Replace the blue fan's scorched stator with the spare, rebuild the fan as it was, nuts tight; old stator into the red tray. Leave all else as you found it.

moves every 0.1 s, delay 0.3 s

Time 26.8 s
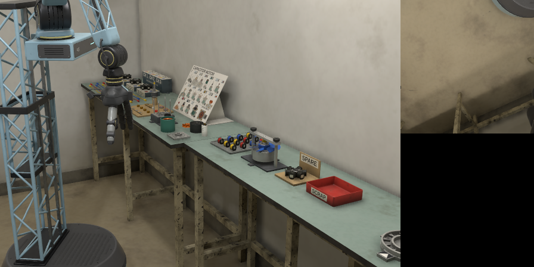C517 R420636698499600500510500599152t500408676i530590678m500590678r470590678e381461720

hold
B500500498
B500500492
B500500484
B500500476
R499500499 B500500469
B500500462
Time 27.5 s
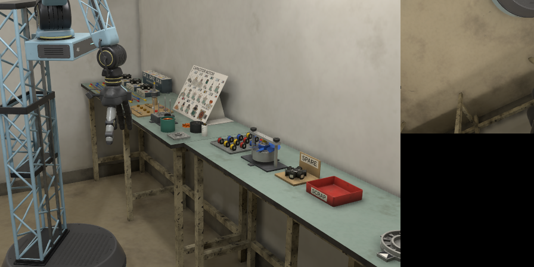C517 R419636697499600500512500599152t500408676i530590678m500590678r470590678e380461720

B500500455
B500500449
R499500500 B500500443
B500500437
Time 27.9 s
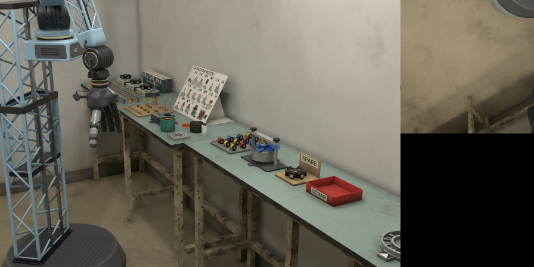C517 R407636688499600500521500598152t500408676i530590678m500590678r470590678e372461715

B500500432
B500500428
B500500425
B500500423
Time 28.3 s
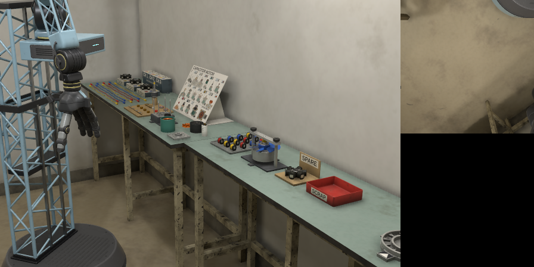C517 R384637676500600501538500592152t500408676i530590678m500590678r470590678e355461709

R499500500 B500500421
B500500420
B500500419
B500500420
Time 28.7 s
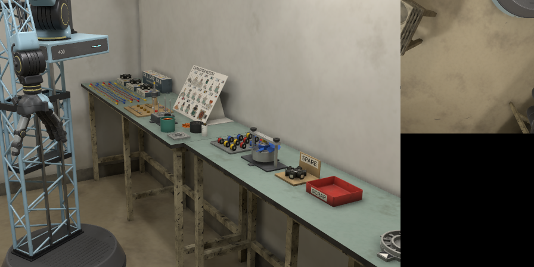C517 R352637667500600501558500582152t500408676i530590678m500590678r470590678e332461705

B500500421
B500500424
B500500426
B500500430
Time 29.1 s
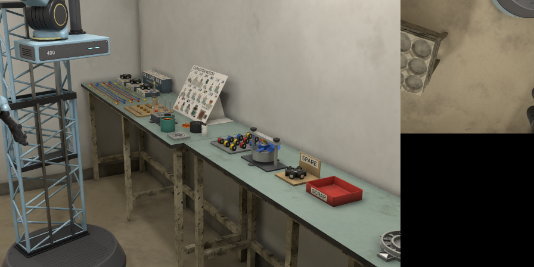C517 R317637665500600501575499566152t500408676i530590678m500590678r470590678e306461707

B500500434
R501499500 B500500439
B500500445
B500500451
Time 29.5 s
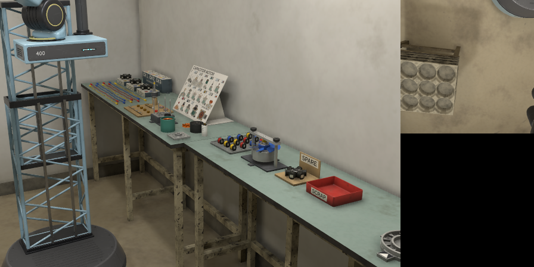C517 R286637670500600501588499548152t500408676i530590678m500590678r470590678e283461714

R501500500 B500500457
B500500464
B500500472
R501500500 B500500479
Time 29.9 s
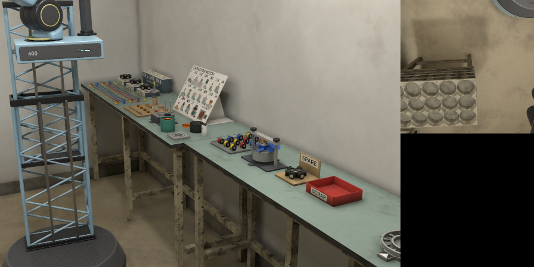C517 R264636678500600501594499534152t500408676i530590678m500590678r470590678e268461722

B500500487
R501500499
B503500501
B509500507
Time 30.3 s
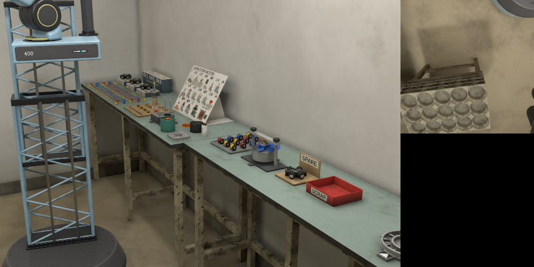C517 R254636683500600501596499526152t500408676i530590678m500590678r470590678e260461728

B516500512
B523500518
B530501522
R501500500 B536501527
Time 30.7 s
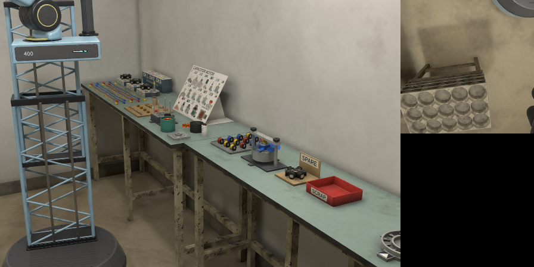C517 R256636680500600500596499527152t500408676i530590678m500590678r470590678e260461726

B542501529
B547501533
B552502538
R501500499 B557502542
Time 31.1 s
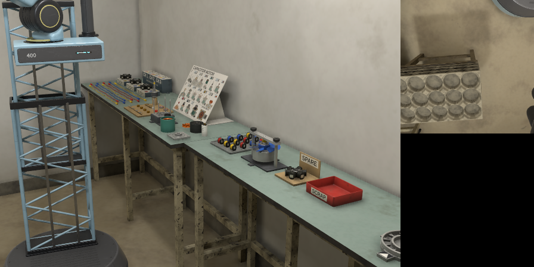C517 R269636663500600501594500534152t500408676i530590678m500590678r470590678e269461711

B562502544
B565503546
R501500500 B568503550
B571503550
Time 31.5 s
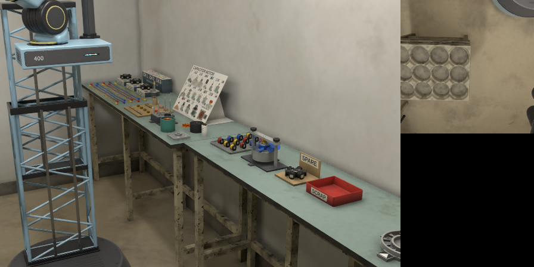C517 R293636636500600501590500544152t500408676i530590678m500590678r470590678e288461685

B573504551
B574504554
B575504553
B575504552
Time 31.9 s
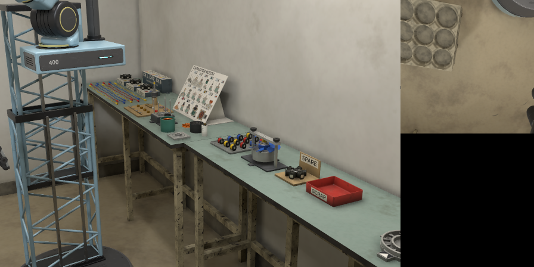C517 R330636605500600501582500557152t500408676i530590678m500590678r470590678e316461653

B574504552
B573504551
B571504550
B569503548
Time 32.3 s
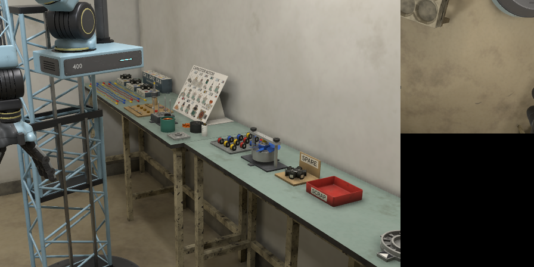C517 R374637578500600501572499569152t500408676i530590678m500590678r470590678e352461624

B566503545
B562503544
B557503542
B553502537
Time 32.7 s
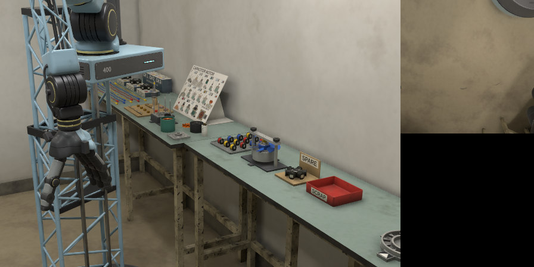C517 R418637560500600501561500579152t500408676i530590678m500590678r470590678e391461601

B548502533
B543502530
B537502526
B530501520
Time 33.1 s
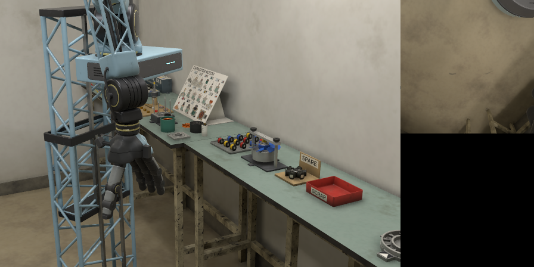C517 R455637550499600501551500586152t500408676i530590678m500590678r470590678e425461587

B523501515
R497499500 B517501511
B511501508
hold
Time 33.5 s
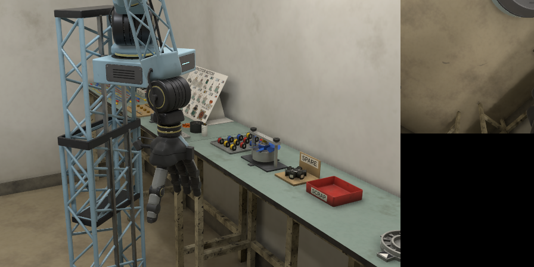C517 R479637546499600501544500590152t500408676i530590678m500590678r470590678e448461581

hold
hold
hold
hold
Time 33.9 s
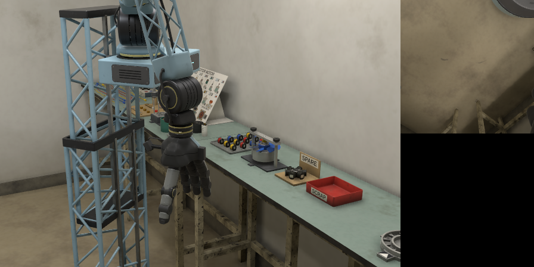C517 R485636545499600501543500590152t500408676i530590678m500590678r470590678e455461579

hold
hold
hold
hold
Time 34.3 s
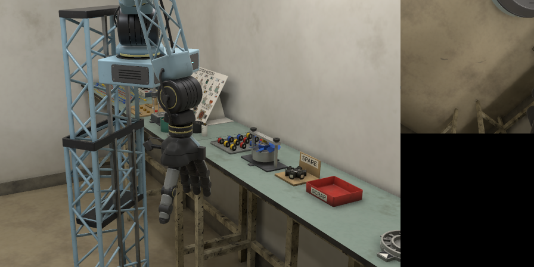C517 R485636546500600501543500590152t500408676i530590678m500590678r470590678e454461579

Ri500503499r500503499
Ri500513494r500513494
Ri500520490r500520490
Ri500528482r500528482
Ri500522485r500522485
